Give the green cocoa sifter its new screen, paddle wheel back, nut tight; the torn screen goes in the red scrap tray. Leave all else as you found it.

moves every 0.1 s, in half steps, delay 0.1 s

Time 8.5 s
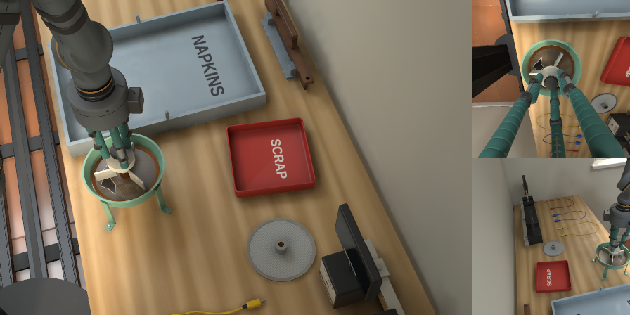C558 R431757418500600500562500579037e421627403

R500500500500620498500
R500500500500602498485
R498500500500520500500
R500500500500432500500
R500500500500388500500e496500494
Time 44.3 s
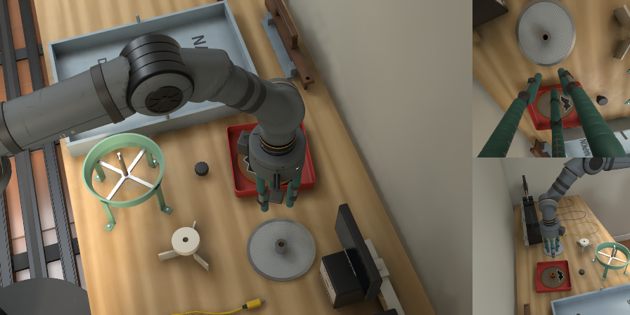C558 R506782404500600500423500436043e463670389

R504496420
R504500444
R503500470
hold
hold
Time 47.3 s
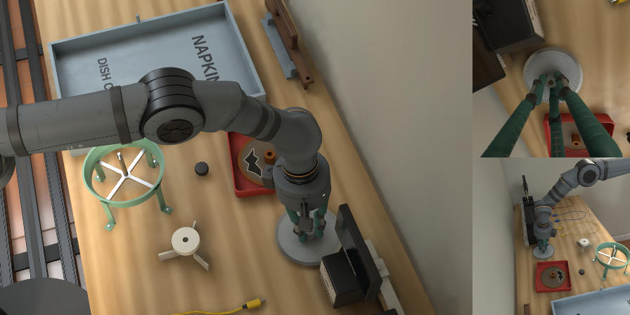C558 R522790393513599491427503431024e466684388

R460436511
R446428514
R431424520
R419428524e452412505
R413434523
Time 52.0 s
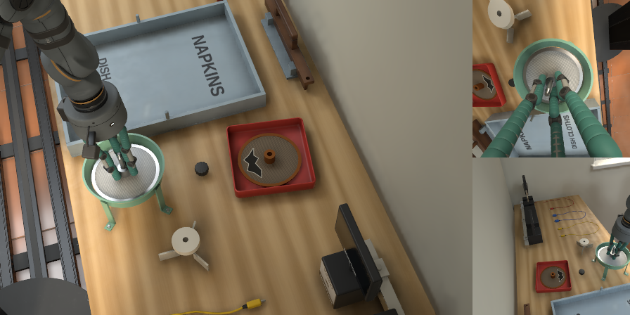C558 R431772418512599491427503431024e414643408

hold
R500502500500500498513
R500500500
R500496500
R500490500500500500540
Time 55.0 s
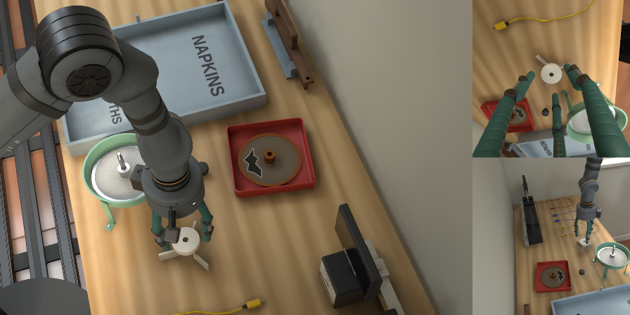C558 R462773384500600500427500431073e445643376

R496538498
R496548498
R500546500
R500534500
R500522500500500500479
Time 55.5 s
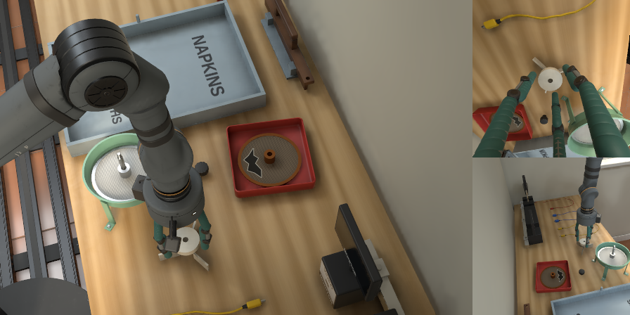C558 R462782384500600500427500431067e449651378

R500510500
R500504500
R500502500
hold
hold
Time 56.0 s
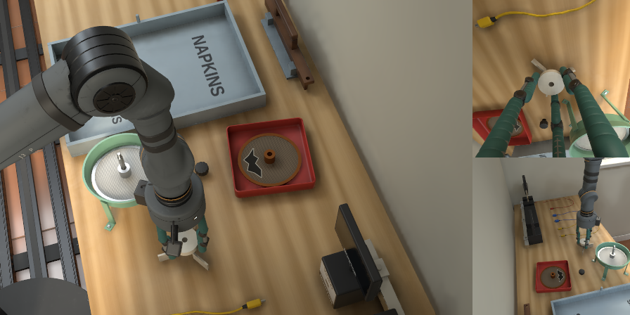C558 R462785384500600500427500431052e451653378

R500478500500500500493
R500450500500500500504
R498422500
R496406504
R490406512
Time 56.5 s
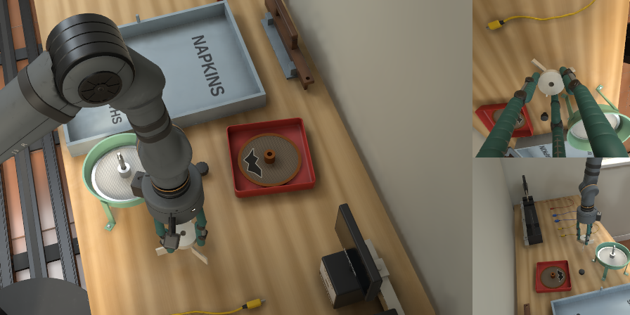C558 R462775384500600500427500431052e446645377

R483412520
R471420531
R461426543
R450436557
R440444568
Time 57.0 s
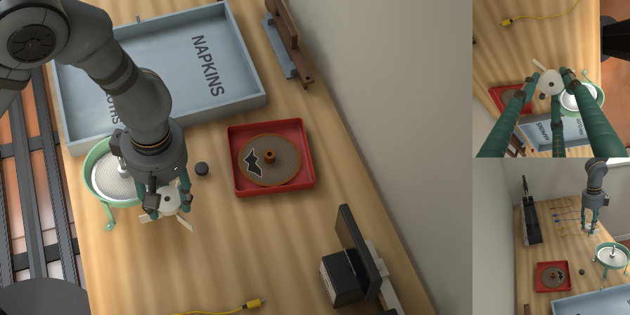C558 R456752390500600500427500432052e431626377

R434458574
R432470578e449480530
R430484578
R434498574
R452514557
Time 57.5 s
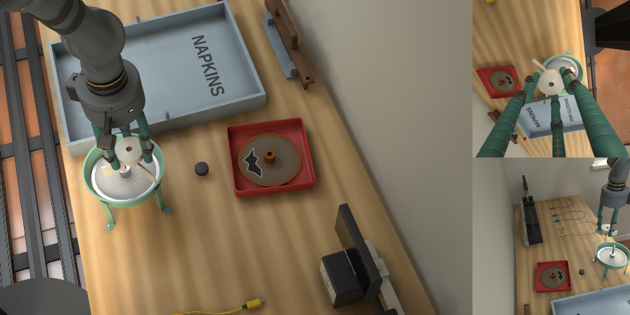C558 R438741410500600499427500432052e416618386

R471526533
R488534514
R496534502
R500522500
R500506500500500498500
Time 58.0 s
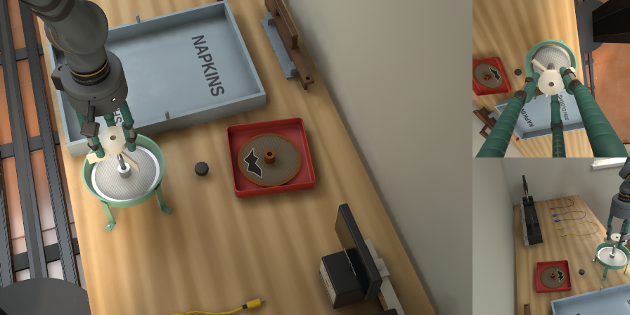C558 R431748418499600500427499431052e417622396

R500500500
hold
hold
R502502502
R502506502
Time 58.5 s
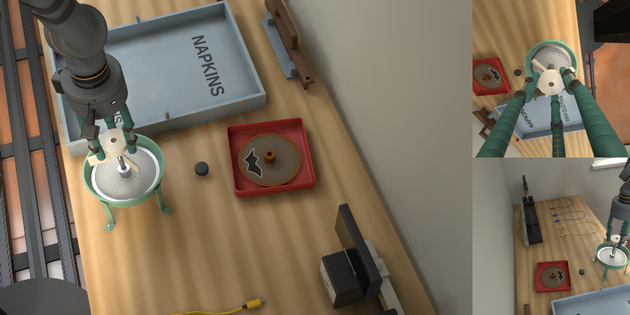C558 R431749418500600500427500431052e417622396

R502508500
R500510500
R500510498
R500512500
R500512500
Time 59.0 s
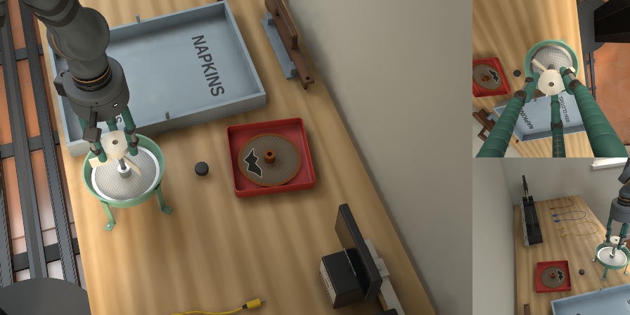C558 R431751418500600500427500432052e418624398

R500510500
R500510500
hold
R500502500
hold
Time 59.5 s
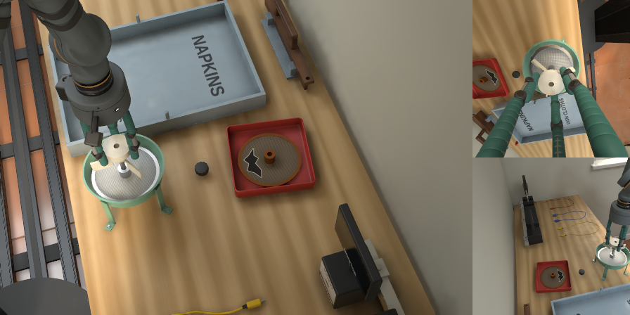C558 R431754418500600500427500432052e419625400

hold
R500516500
R500530500
R500538500
R500536502
R500528500
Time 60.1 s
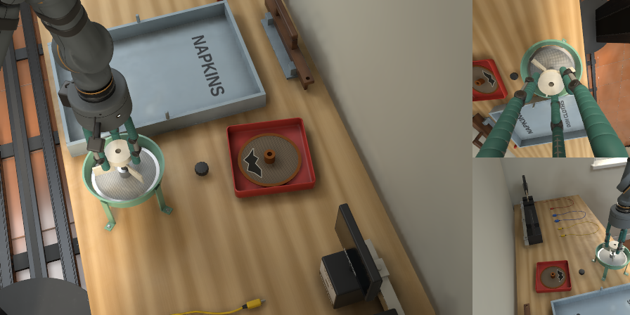C558 R431759418500600500427500432052e421629403

R500516500
R500508500
hold
hold
R500500500500500500515
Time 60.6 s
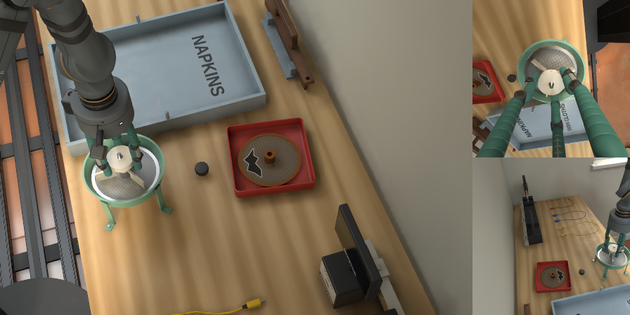C558 R431764418500600500427500431052e423633406

R500498500
R500494500
R500490500
R500474500
R502458500
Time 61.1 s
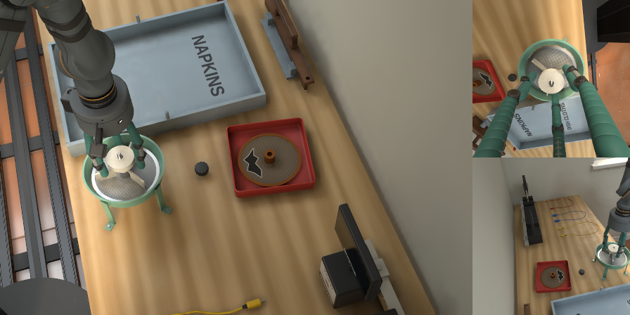C558 R431762418500600500427500431067e422632405

R506456502
R516464504
R544472515
R571478524500500502481
R589492529
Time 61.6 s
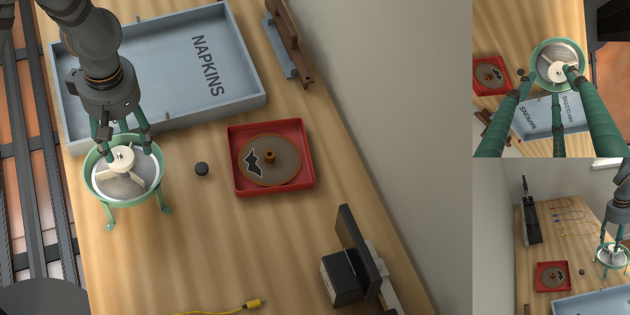C558 R438752420500600500427500431067e421625399

R593506531
R587524529
R577540526
R561558520
R548570515
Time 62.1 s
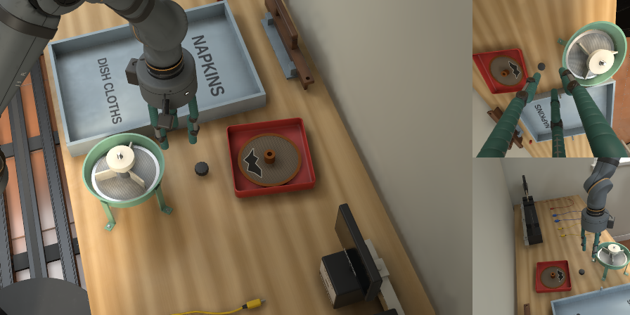C558 R460757428498600500427499431048e435634403

R534584511
R524592509
R512582504
R504562502
R500534500
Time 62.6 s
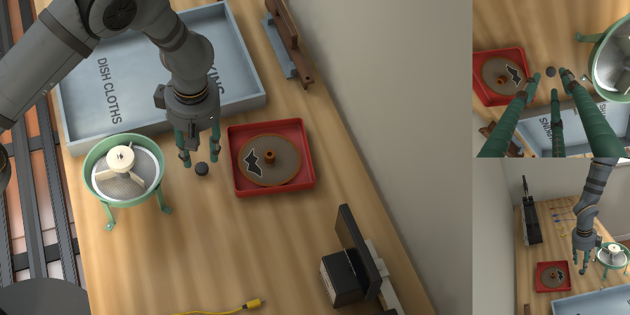C558 R468779430499600500427499431048e446652411

hold
hold
hold
R498518502500500498494
R498538502
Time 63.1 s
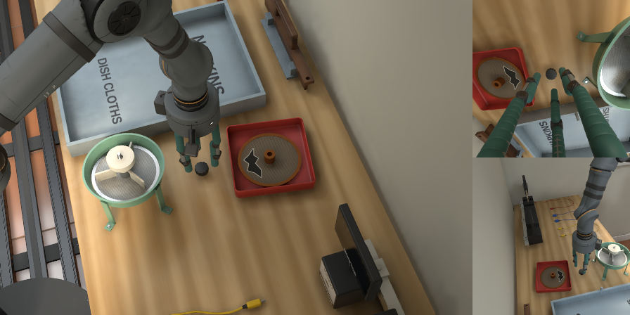C558 R468782430500600500427500432048e447655412

R498548502
R500546500
R500534500
R500520500500500500480
R500510500
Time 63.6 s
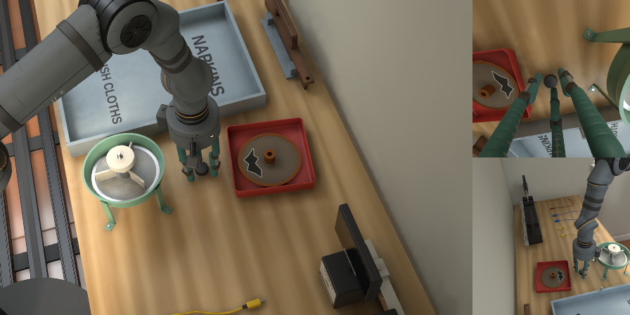C558 R467793430500600500427500431041e449664414

R500506500
hold
hold
R500490500500484500500
R500478500500468500493
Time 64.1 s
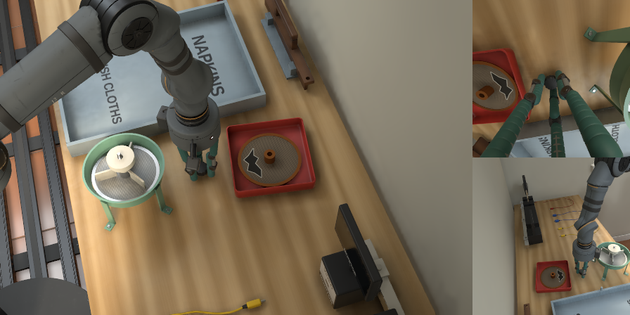C558 R467793430500600500428500430028e449666415

R498462500500462500504
R496450498500462500500
R492442496500462502500e483452481
R486440496500462502500e479450481
R480440493500462500500e474450483
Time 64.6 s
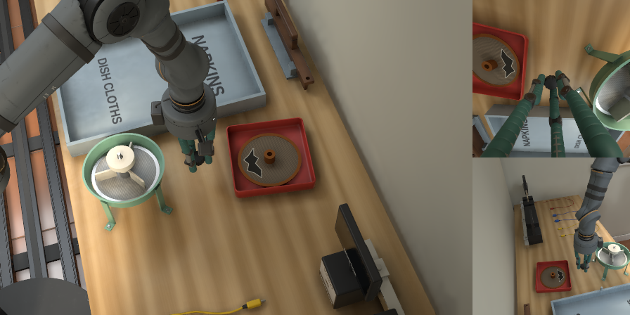C558 R466781430500600500457500410027e446656412

R474442491500462500500e472448483
R468446489500462502500e471452479
R462448487498462502500
R456452485498462502500
R454456485500462500500
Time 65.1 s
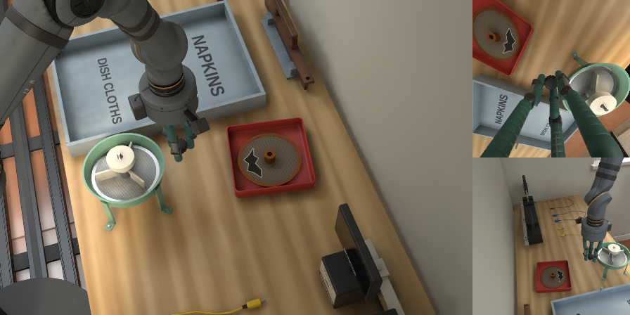C558 R458766427500600500492500400028e438642406

R450460484500464500500
R447464482500464502500
R445468480498462502500
R445472482498462502500
R445478482500462502500
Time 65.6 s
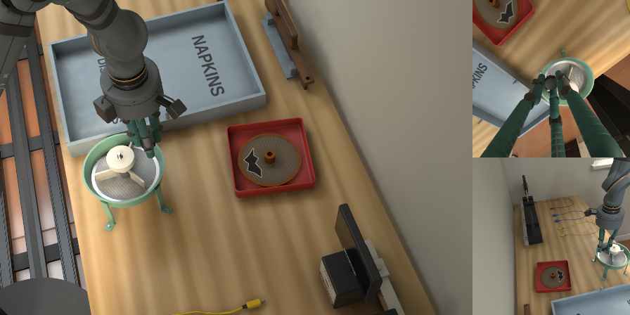C558 R443755422501600500528500404028e427630401

R449484482500464502500
R458488485500464502500
R468494489500464502500
R478502493500478502500
R488506498
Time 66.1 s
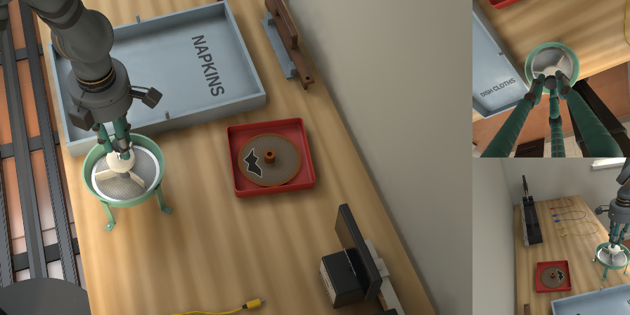C558 R432752418500600501558500418028e419624398

R494504498
R498502500500500500500
R500500500
hold
hold
R500504500
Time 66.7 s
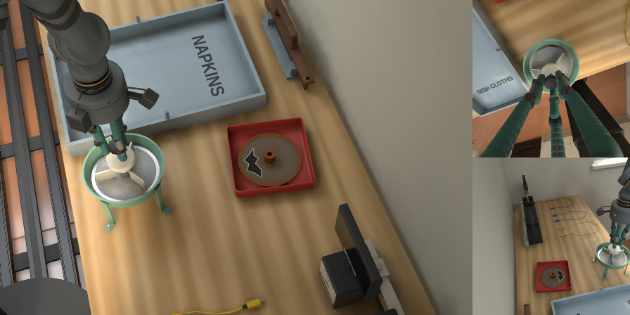C558 R431753418500600500558500419028e418625398

R500510500
R502514500
R502514500
R500510500
R500504500
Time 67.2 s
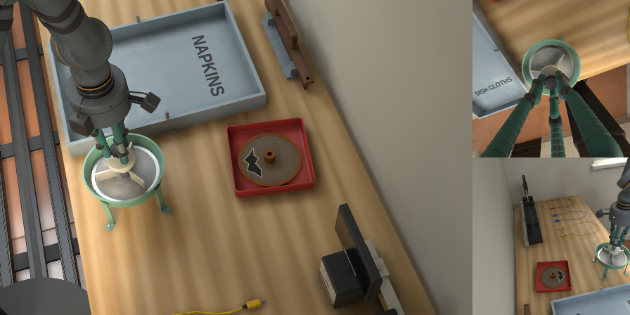C558 R431756418500600500558500419028e420627400

hold
R500502500500500500500
hold
hold
R500502500500550500500
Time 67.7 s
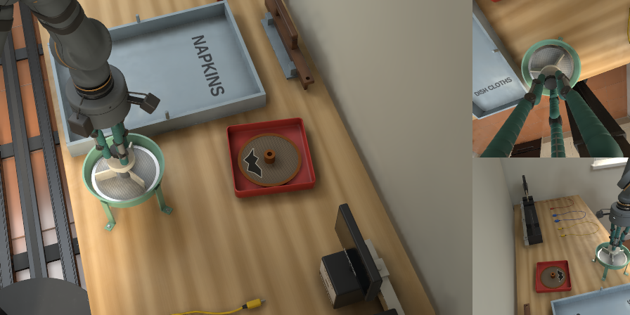C558 R431756418500600500558500419027e420627400

R500502500500598500500
R500502500500616500500
R500502500500618500500
R500502500500622500500e498506496
R500502500498622500500
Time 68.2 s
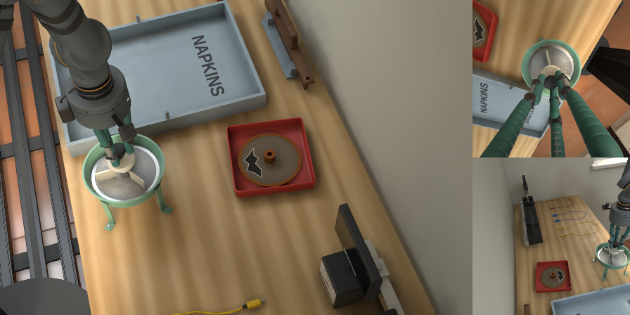C558 R431756418500600500472500404027e420627400

R500502500500620500500
R500502500500618500500
R500502500500618500500
R500502500500620500500
R500502500500620500500e498506496
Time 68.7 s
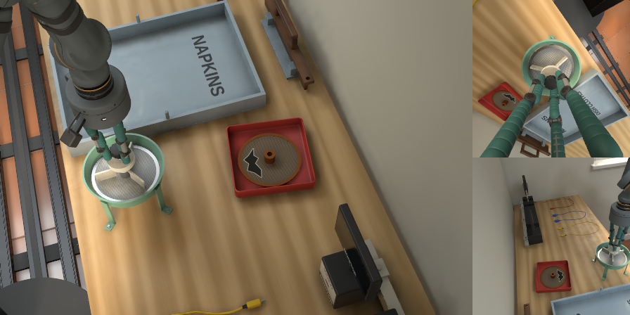C558 R431756418500600500401500483027e419627400

R500502500500618500500
R500502500500618500500
R500502500500620500500
R500502500500620500500
R500502500500618500500
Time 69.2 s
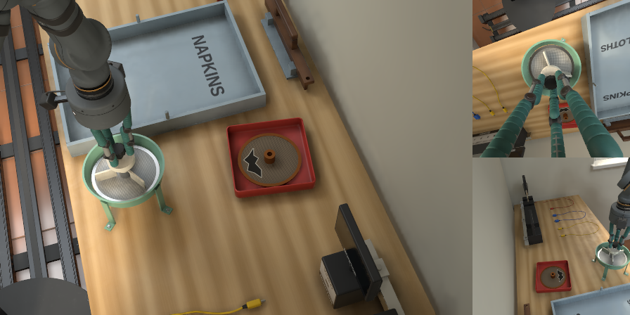C558 R431756418500600500441500581027e419628399

R500502500500620500500
R500502500500618500500e498506496
R500502500500618500500
R500502500500618500500
R500502500500620500500
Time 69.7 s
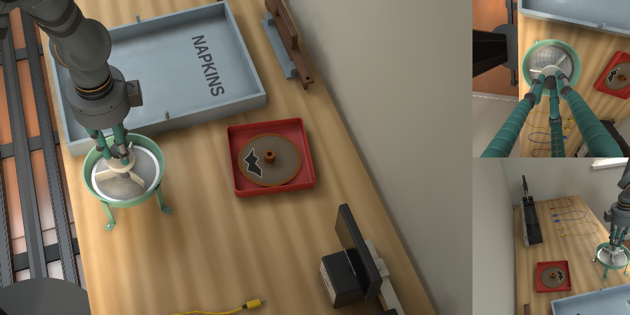C558 R431756418500600500546500589027e418628398

R500502500500618500500
R500502500500618500500e498506492
R500504500500620500500
R500504500500620500500
R502504500500610500500
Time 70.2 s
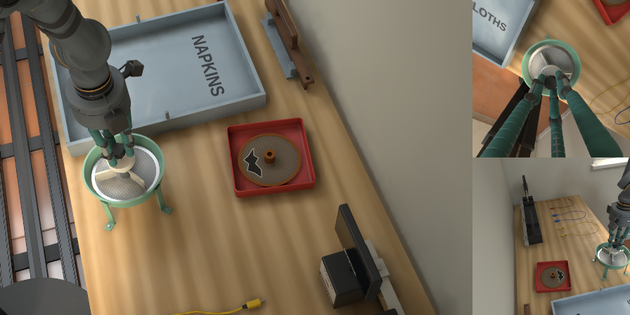C558 R431756418500600500600500498027e417629397

R502502500500568500500
R500502500500526500500
hold
hold
R500502500500448500510
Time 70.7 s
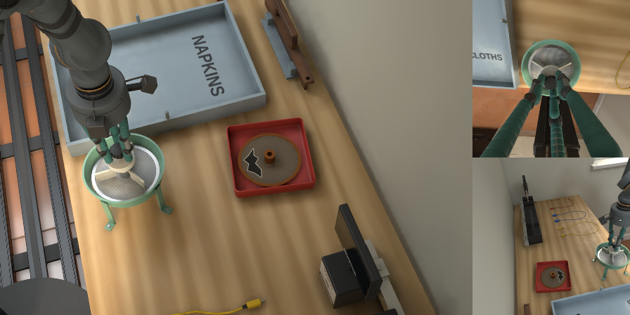C558 R431756418500600500590500457027e417629397

R500500500500398500509
R500500500500380500500
R500500502500380500500
R500500500500380500500
R500500500500380500500
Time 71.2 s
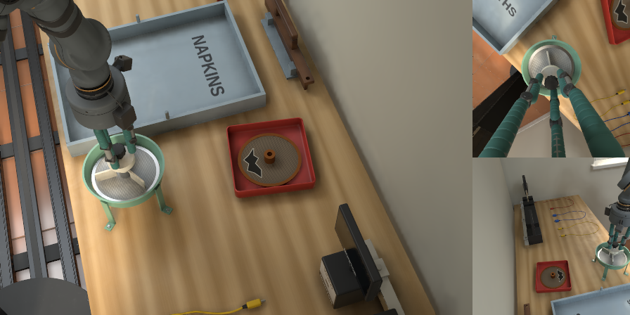C558 R431756418500600500589500546037e418628398

R500500500500380502500e502502498
R500500500500380502500
R500498500500380500500
R500500500500380500500
R500500502500380500500
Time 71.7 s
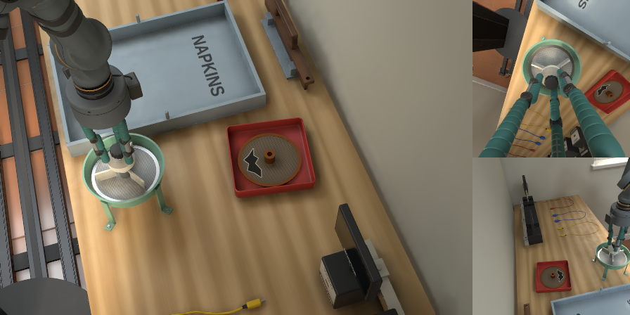C558 R431756418500600500497500600037e418628398

R500500500500380500500
R500500500500380500500
R500500500500380502500
R500500500500380502500
R500500500500380500500
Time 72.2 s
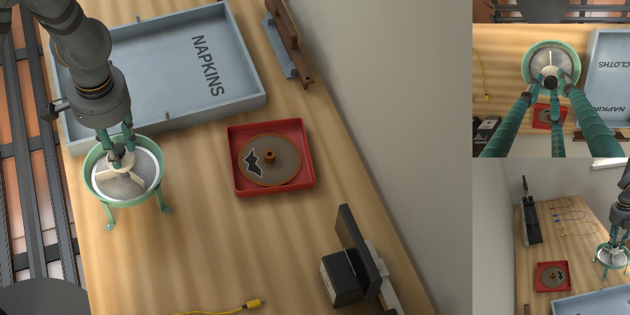C558 R431756418500600500409500541037e419627400

R500500500500380500500e498504498
R500500500500380500500
R500500498500378500500
R500500500500380500500
R500500502500380500500
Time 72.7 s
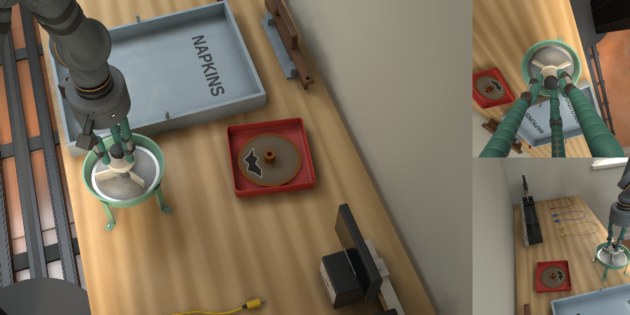C558 R431756418500600500424500435037e419627400

R500500500500382500500
R500500498500380500500
R500500500500396500485e498500498
R500500500500480500500
R500500500500570500500
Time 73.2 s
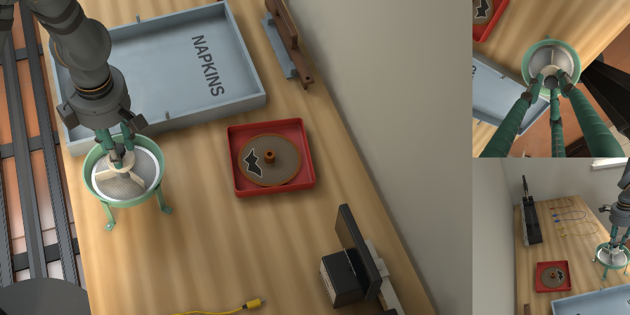C558 R431756418500600500512500401034e420627400

R500500500500612500500
R500500500500620500500
R500500500500620500500
R500500500500620500492
R500500500500620500500e496504492
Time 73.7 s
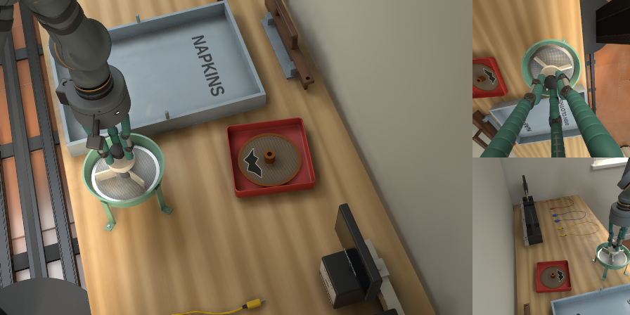C558 R431756418500600500421500439028e419627400

R500500500500620500500
R500500500500620500500
R500500500500620500500
R500500500500620500500
R500500500500620500500
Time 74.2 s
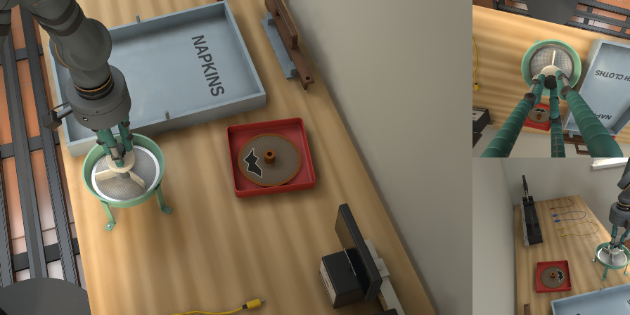C558 R431756418500600500410500545028e419628399

R500500500500620500500
R500500500500620500500
R500500500500620500500
R500500500500620500500
R500500500500620500500
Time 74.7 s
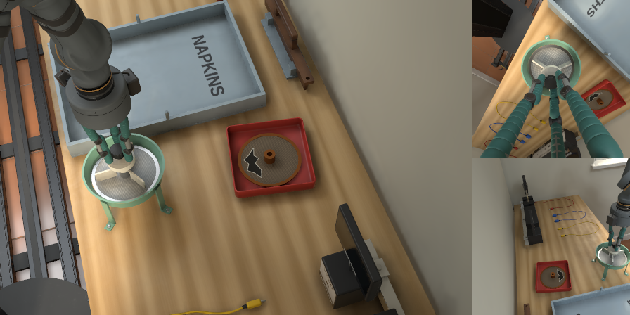C558 R431756418500600500501500600028e419628399

R500500502500620500500e496506492
R500500502500620500500
R500500502500620500500
R500500502500620500504
R500500502500622500500
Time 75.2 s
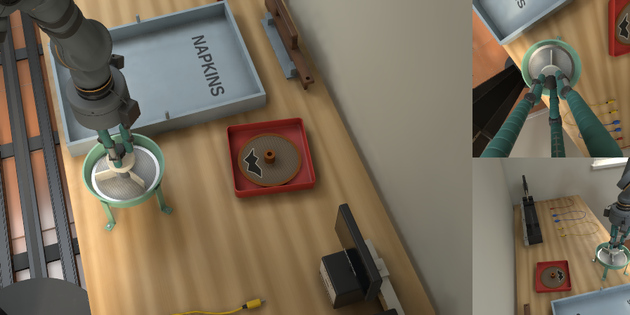C558 R431756418500600500591500542028e418629398

R500500502500620500500
R500500502500612500500
R500500502500570500500
hold
R500500500500504500500
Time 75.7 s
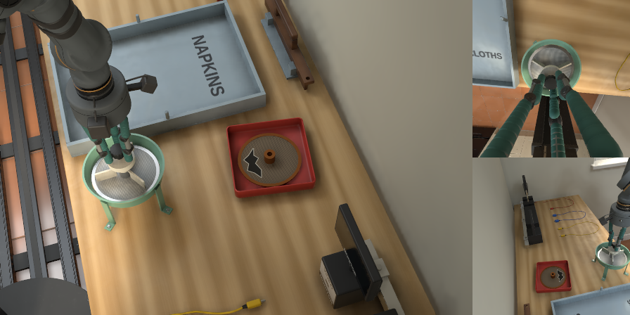C558 R431756418500600500590500457028e418629397

hold
hold
hold
R500500500500450500510
R500500500500400500509
R500502500500380500500
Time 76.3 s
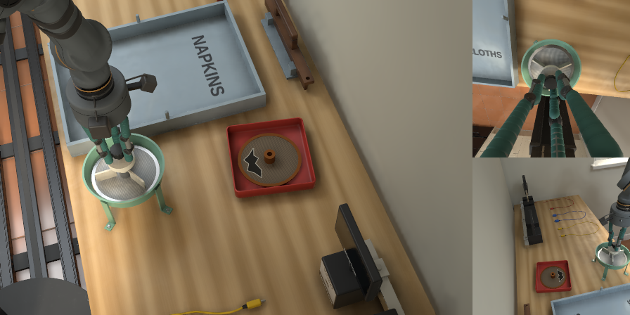C558 R431756418500600500595500470030e418629397

R500502500500378500500e500500498
R500500500500380500500
R500498498500380500500
R500500500500380500500
R500502500500382500500
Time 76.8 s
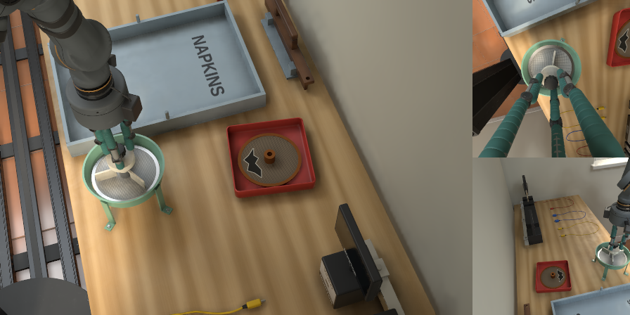C558 R431756418500600500568500573037e418629398

R500500500500382500500
R500500500500380500500
R500500500500380500500
R500500500500380500500
R500500500500380500500
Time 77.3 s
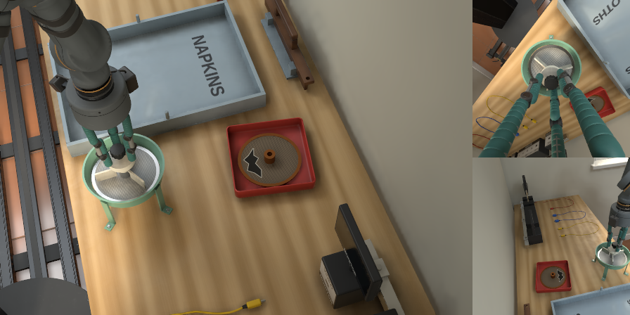C558 R431757418500600500464500593037e419628399

R500500500500380500500
R500500500498378500500
R500500500498378500500e498502500
R500500500500382502500
R500500500500380502500
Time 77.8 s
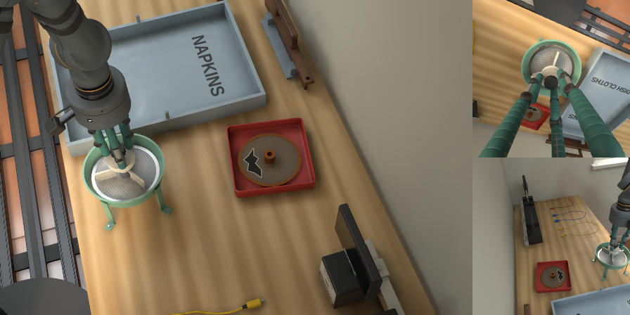C558 R431757418500600500400500507037e419628400

R500500500500380500500
R500500502500380500500
R500500500500380500500
R500500500500380500500
R500500500500380500500
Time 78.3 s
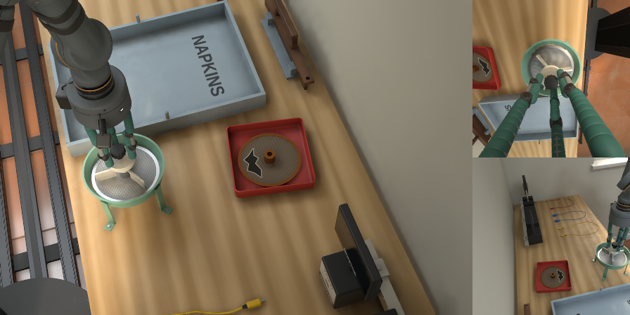C558 R431757418500600500450500413037e420627401

R500500500500396500485
R500500500500480500500e498504496
R500500500500570500500
R500500500500612500500
R500500500500622500500
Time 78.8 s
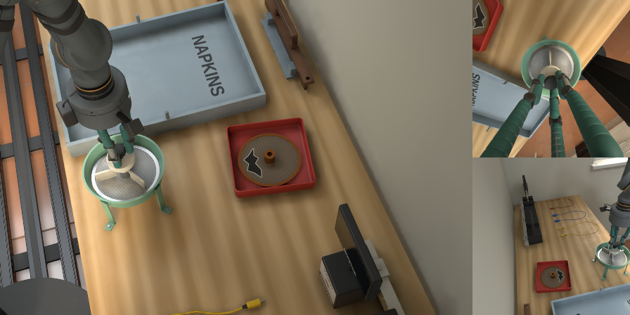C558 R431757418500600500488500401028e420628401

R500500500500620500500
R500500500500620500493
R500500500500620500500e498500496
R500500500500620500504
R500500500498620500500
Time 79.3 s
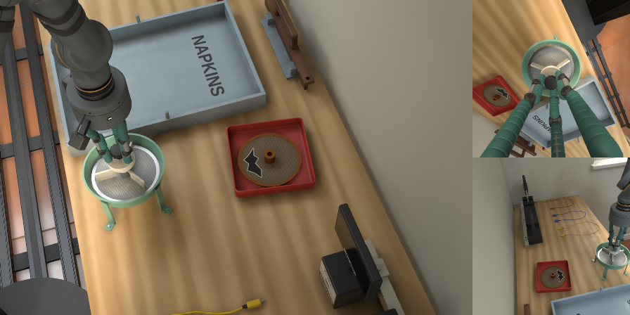C558 R431757418500600500405500468028e420628400

R500500500498618500500e496502494
R500500500500620500500
R500500500500620498500
R500500500498620500500
R500500500500622500500
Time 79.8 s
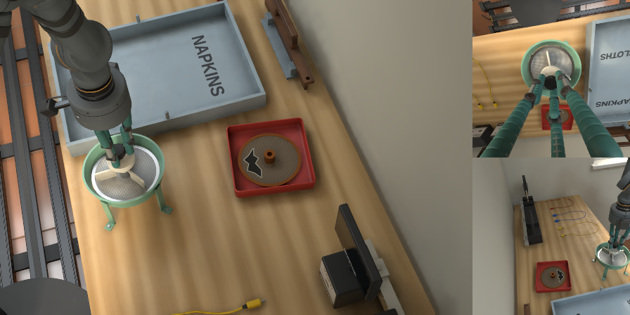C558 R431757418500600500430500571028e419628399

R500500500500620500500
R500500500498620500500
R500500500498620500500
R500500500500620500500e496502492
R500500500500620500500
